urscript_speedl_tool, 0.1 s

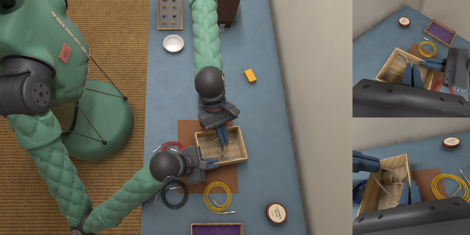R 137 872 154, 80 59 14, 17 0 -99, 4. L 161 810 220, 28 72 -63, -91 0 -41, 3. Camera 924, 1 94 35, 100 -1 0

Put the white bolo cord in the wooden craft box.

speedl(in_tool([-0.007, 0.003, -0.003, 0.00, 0.00, 0.00]), a=5) # right
rq_move(255) # right
speedl(in_tool([-0.080, 0.006, 0.088, -0.03, -0.10, -0.02]), a=5) # left
rq_move(247) # left
